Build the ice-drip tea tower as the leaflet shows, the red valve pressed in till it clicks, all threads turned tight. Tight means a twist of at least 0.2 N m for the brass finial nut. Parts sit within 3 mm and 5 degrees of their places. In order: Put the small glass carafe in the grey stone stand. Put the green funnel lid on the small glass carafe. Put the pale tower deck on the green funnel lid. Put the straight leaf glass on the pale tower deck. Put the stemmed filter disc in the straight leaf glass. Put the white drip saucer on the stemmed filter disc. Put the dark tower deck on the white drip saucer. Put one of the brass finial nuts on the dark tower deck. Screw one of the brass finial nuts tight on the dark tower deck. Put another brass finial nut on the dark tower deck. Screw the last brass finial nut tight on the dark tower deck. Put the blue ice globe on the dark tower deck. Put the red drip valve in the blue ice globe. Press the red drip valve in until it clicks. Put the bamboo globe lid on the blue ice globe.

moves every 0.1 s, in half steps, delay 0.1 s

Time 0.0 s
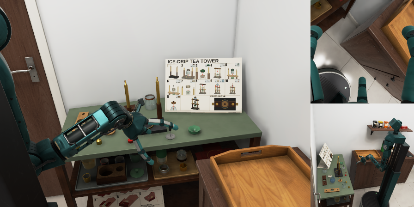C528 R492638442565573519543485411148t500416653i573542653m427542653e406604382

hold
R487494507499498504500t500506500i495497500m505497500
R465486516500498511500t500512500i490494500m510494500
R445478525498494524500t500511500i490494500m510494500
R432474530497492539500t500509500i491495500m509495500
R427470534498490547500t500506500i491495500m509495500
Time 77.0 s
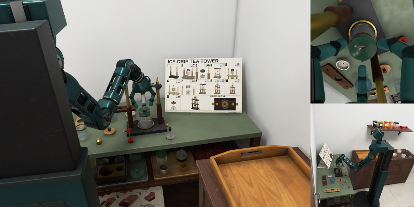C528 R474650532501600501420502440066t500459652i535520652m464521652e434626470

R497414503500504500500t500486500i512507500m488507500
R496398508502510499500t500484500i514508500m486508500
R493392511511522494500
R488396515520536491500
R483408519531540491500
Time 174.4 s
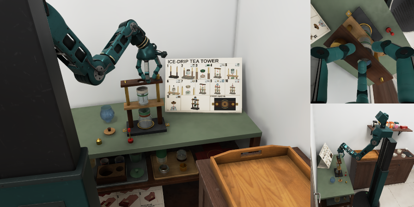C528 R483612528501600500410501457038t500477650i525514652m475515653e435578468

R496500525t500495502
R505498526t500494502
R514500523t500493502
R521502518t500493502
R527502510t500492502
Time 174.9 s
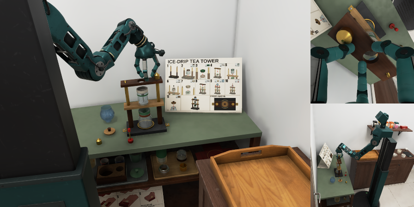C528 R483612535500600500410500456039t500475651i525514652m475515653e437574472

R528500501
R527500493t500494501
R523500486
R515500482
R509500482t500501500
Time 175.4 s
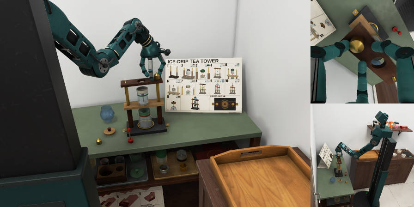C528 R489612534500600500410500457045t500466653i525514652m475515653e440573472

R504500482t500503500
R500500483t500504499
R496500482t500505499
R492500482t500506499
R483500483t500507498
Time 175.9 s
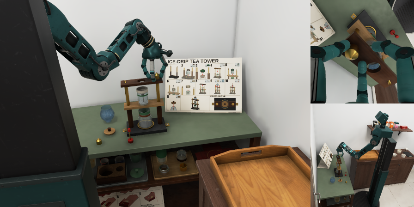C528 R490612530501600500410501457046t500465654i525514652m475515653e439576469

R476500485t500508498
R471500495t500508498
R468500505
R472500516t500504499
R477500525
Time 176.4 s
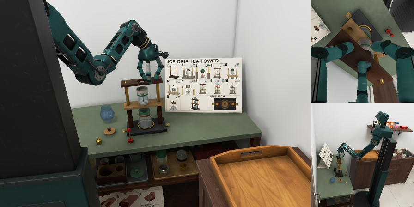C528 R483612528501600500410501457039t500475651i525514652m475515653e436578467

R489502529t500499500
R499500528t500497501
R510500524t500495501
R517500517t500494502
R523500511t500493502
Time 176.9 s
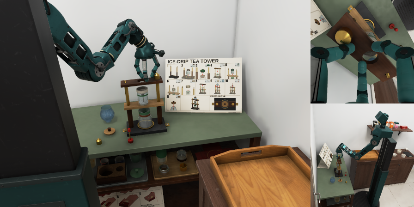C528 R483612534500600500410500456038t500476651i525514652m475515653e437575472

R527500505t500492502
R527500499t500493502
R526500489
R521500482t500496501
R513500483
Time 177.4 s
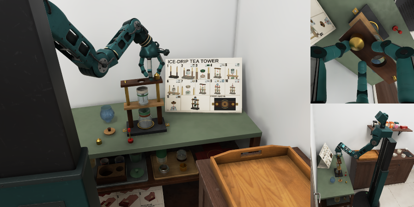C528 R489613535500600500410500456045t500467654i525514652m475515653e440573473

R505500490t500501499
Rt500503499
Rt500504499
R500500500t500505499
Rt500506499
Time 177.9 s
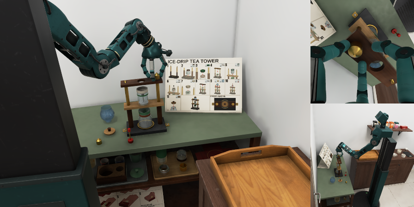C528 R490613533500600500410500457045t500466653i525514652m475515653e440574472

R498500494t500506499
R499500490t500506498
R497500484t500507498
R495500480
R491500480t500508498
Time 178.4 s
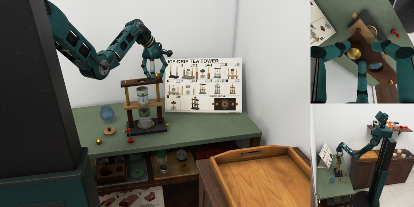C528 R490613531501600500410501457044t500467653i525514652m475515653e440575470

R485500480
R477500483t500509497
R471498491t500509497
R469498502
R470500511t500502500
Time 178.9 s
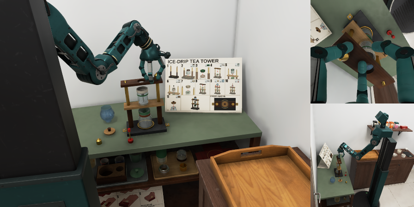C528 R485613527500600500410500457038t500477650i525514652m475515653e436578467

R477502519t500497501
R485502522t500495502
R496500525t500494502
R507498525t500494502
R515500524t500493502
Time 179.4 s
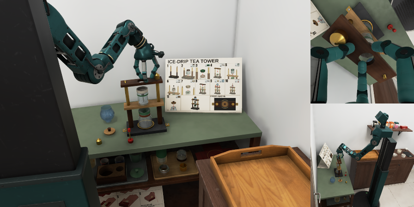C528 R482613532500600500410500457039t500475651i525514652m475515653e436576471

R521502518t500493502
R526502508t500493502
R528500501
R525500491
R521500486
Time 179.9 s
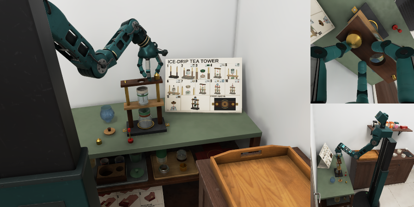C528 R487613536500600500410500456044t500468654i525514652m475515653e439573473

R516500484t500501499
R509500484t500502499
R504500482t500504499
R502500480t500505499
R495500480
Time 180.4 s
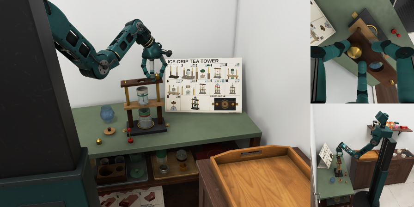C528 R490613532500600500410500457045t500466654i525514652m475515653e440575470

R489500481t500506498
R483500483t500507498
R476500487t500508498
R471500495t500508498
R468500505t500508498
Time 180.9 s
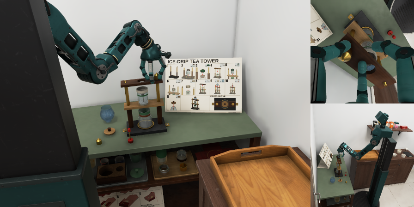C528 R488613527501600500410500457043t500469653i525514652m475515653e437578467

R470500517t500506498
R475500526
R487500530t500499501
R500500530t500497501
R509500525t500495502
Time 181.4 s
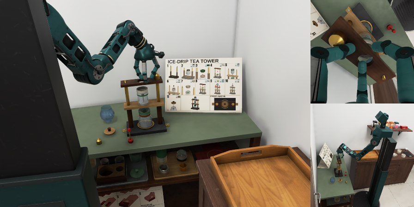C528 R482613533500600500410500457038t500476651i525514652m475515653e435576470

R517500517t500494502
R523498511t500493502
R525500504t500493502
R527500497
R525502491t500494501
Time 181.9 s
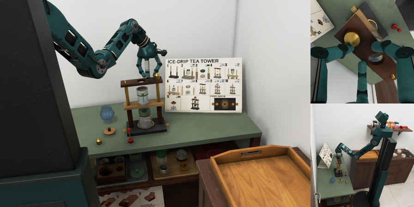C528 R486613536500600500410500456042t500470653i525514652m475515653e438573473

R522502484
R515500482
Rt500501500
Rt500503500
Rt500504499
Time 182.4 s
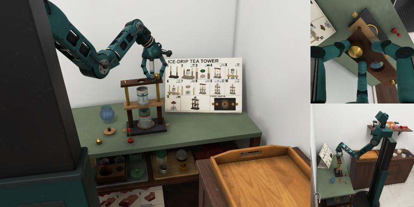C528 R490613533500600500410500457045t500466654i525514652m475515653e440574472

R499500498t500505499
R499500498t500505499
Rt500506499
R500498494t500506498
R500498489t500506498
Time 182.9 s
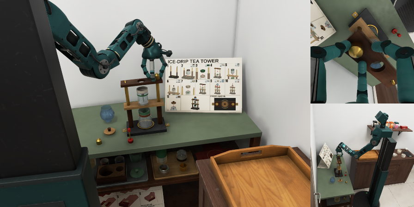C528 R490613533500600500410500457044t500468653i525514652m475515653e440574472

R500500483t500507498
R497500478t500507498
R490498478t500508498
R485498480
R478500485t500508497
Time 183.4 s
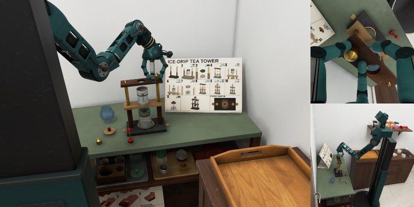C528 R490613528500600500410500457043t500469653i525514652m475515653e439576468

R472500493t500508497
R469500502
R470498511
R479500518t500498501
R487502524t500495502
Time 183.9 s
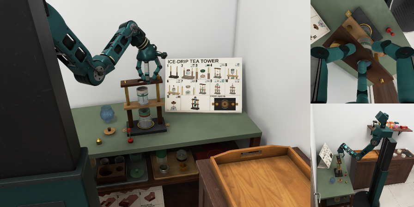C528 R483613528501600500410501457038t500477650i525514652m475515653e435578468

R497500527t500494502
R505500526t500493503
R514500523t500492503
R521502518t500491503
R527502510t500491502
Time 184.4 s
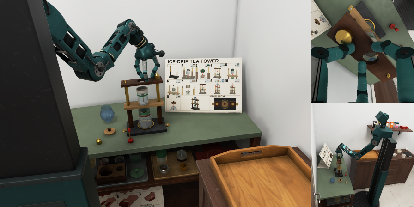C528 R483613534500600500410500456039t500475652i525514652m475515653e437575472

R528502501
R527500493
R523500486
R516500484
R509500484t500502500
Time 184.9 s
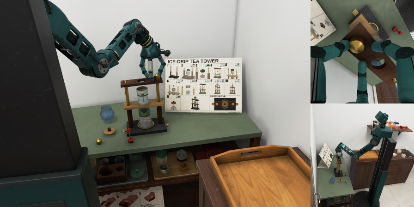C528 R489613534500600500410500457045t500466653i525514652m475515653e440574472

R506500481t500503500
R502500480t500504499
R495500480t500505499
R490500482t500506499
R484500484t500506498
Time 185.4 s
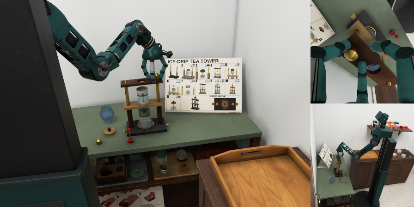C528 R490613529501600500410501457045t500466654i525514652m475515653e439576469

R476500487t500507498
R471500495t500508498
R468500505t500507498
R472500516t500504499
R477500525
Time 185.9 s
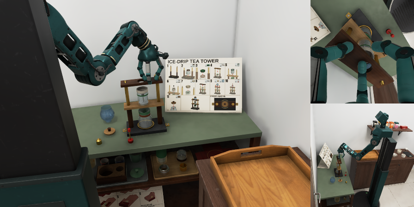C528 R484613527500600500410500457040t500474652i525514652m475515653e435578467

R489500529t500499500
R500500530t500497501
R509500526t500495501
R515502520t500494502
R522500514t500493502
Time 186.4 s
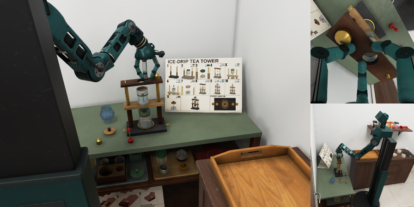C528 R482613534500600500410500457039t500476651i525514652m475515653e436575472

R526500508t500494502
R528500501500494500500t500494502
R527500493500486500500t500495501
R526500484500478500500
R523500486502472499500t500501500
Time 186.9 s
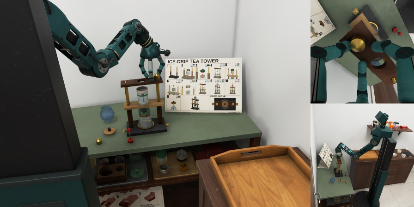C528 R489613535500600500413500450044t500468653i525514652m475515653e440573472

R520500495502470499500t500503500
R517502507500472500500
R512502509500482500500t500502499
hold
R500500500
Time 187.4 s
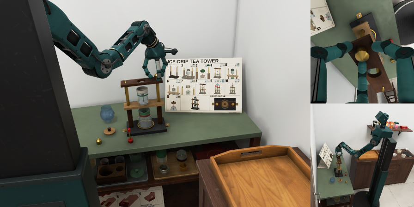C528 R494614535500600500426500432042t500471652i525514652m475515652e443573471

hold
hold
hold
R491500486
R482498472500502500500
R484498472500512500500
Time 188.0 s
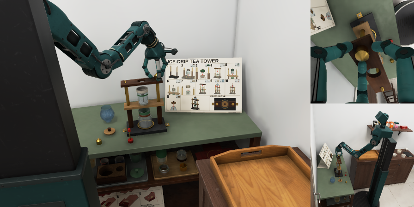C528 R492614533500600500426500432042t500471652i525514652m475515652e441575468

R491500480498524501500
R488502483498532501500
R482502485498532501500t500506499
R476500487501524502500t500507498
R470500492501518502500t500508498
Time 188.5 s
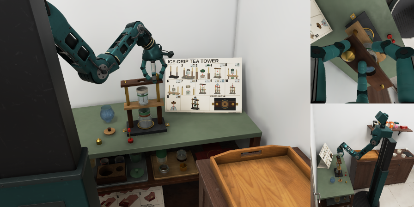C528 R490613528501600500413501451045t500466654i525514652m475515652e438577467

R466500499t500509498
R467500509t500508498
R472502518
R480502526t500501500
R493502528t500498501
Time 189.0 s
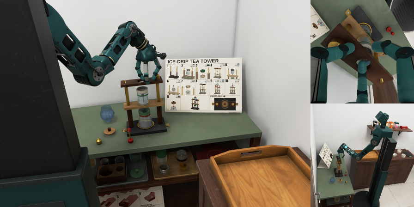C528 R482614529500600500410500457039t500476651i525514652m475515652e435578468

R503500527t500496501
R510498524500500500500t500495501
R517500517t500494502
R524500513t500494502
R524502509t500495501
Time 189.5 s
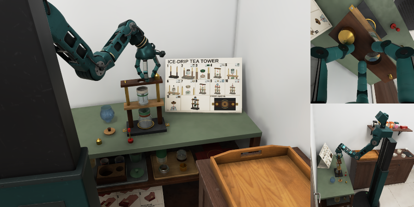C528 R484614535500600500410500456040t500473652i525514652m475515652e437574472

R526500502500494500500t500495501
R525500493500488500500t500496501
R524500485500480500500t500499500
R520500485500472500500t500501500
R520502495500468500500t500502499
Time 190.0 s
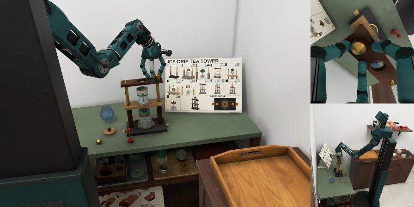C528 R490614534500600500416500446044t500468653i525514652m475515652e441574471

R517502507502470499500t500502500
R512502509500482500500
R504502505500494500500t500501500
hold
hold
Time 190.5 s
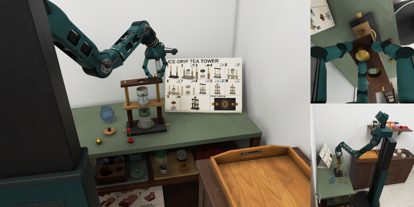C528 R493614535500600500427500432042t500471653i525514652m475515652e443573471

R499498498t500503500i498499500m502499500
R499496498t500505500i496498500m504498500
Rt500505500
Rt500505500i496498500m504498500
R500500500500502500500t500505500i496498500m504498500
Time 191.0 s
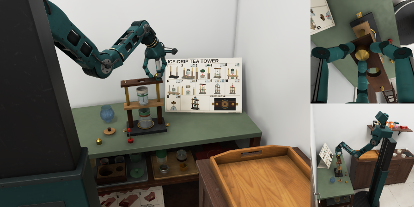C528 R493613535500600500426500432033t500476652i521512652m478512652e443573471

Rt500505500m504498500
R500498500500504500500t500505500i496498500m504498500
R500498500500510500500t500505500i496498500m504498500
R500500500500522500500t500500499i496498500m504498500
R498500501500538500500t500499499i501500500m504497500
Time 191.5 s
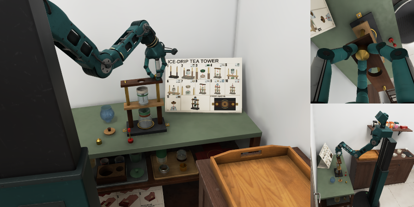C528 R493613535500600500418500443023t500481653i517510653m483510653e443573472

R498500501500558500500t500513494i486492492m515492492
R498500501500572500500t500524489i475485484m525485483
R500500500500580500500t500526486i473484481m526485480
R500498500500582500500t500527485i471483479m529483478
R500496500500580500500t500530482i468481475m532481474
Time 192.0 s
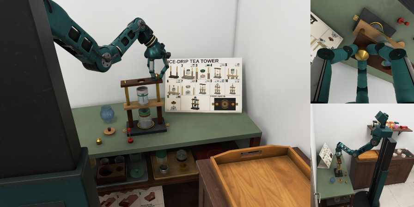C528 R493614535500600501400500501018t500482652i515509651m486508652e442568479

R500496500498580501500t500532479i466480471m534480470
R500496500498582501500m534480470
R500496500500582500500m534480470
R500496500500580500500t500529483i469481476m531481475
R500496500500574500500t500528483i470482477m530482476
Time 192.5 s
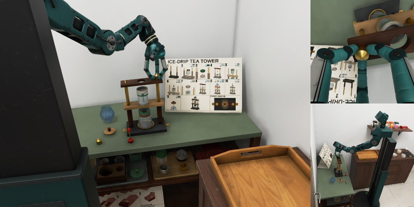C528 R493614535500600500428500570018t500482652i515509651m486508651e447554490

R499496498500548500500t500523487i476485483m525485482
Rt500524487i476485483m525485482
Rt500527485i472483480m528483479
Rt500525486i474483481m526483480
Rt500528483i471481477m530482476
R499496498t500531481i468480474m532480473
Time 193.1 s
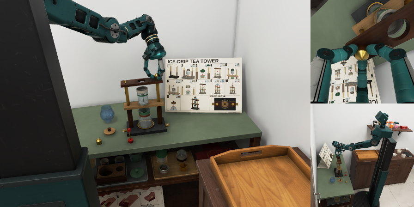C528 R493614535500600500445500583018t500482652i515509651m486508652e450548493

Rt500517492i482489489m518489489
Rt500499500i500500501m500500501
R499496498500496500500i501500500m499500500
R499498498500492500500t500499500i501501500m499501500
R499500498500472500500t500499499i501501499m499501499
R500500500500440500500t500498499i502501499m499501499
R500500500500418500500t500496499i504502499m496502499
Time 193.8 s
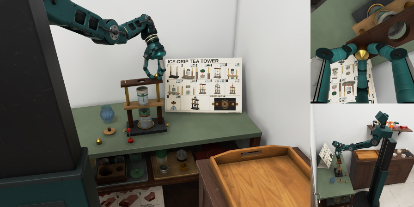C528 R493613535500600500432500573024t500479652i518510652m483510652e447554489

R500500500500412500500t500496500i505503500m496502500
R499500498500412500500i503502501
R499500498500410500500
R499500498500410500500
R500502500502410499500
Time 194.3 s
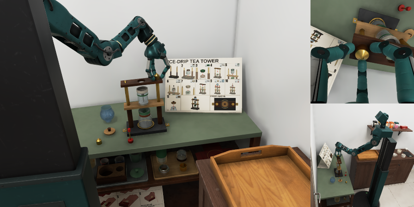C528 R493613535500600499400500499033t500475652i522513652m479512652e442568478

R500502500502412499500
R499500498500412500500
R502498499500430500500
R502500499500468500500
R500500500502492499500
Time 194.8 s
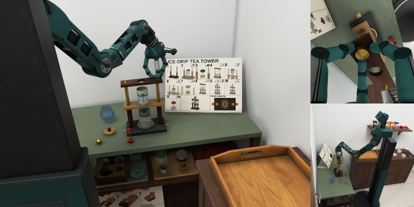C528 R493613535500600500426500433033t500475652i522513652m479512652e443573471

hold
hold
R499500498498502501500t500504500i496498500m503498500
R501498497498504501500
R500498500500506500500t500504500i496498500m504498500
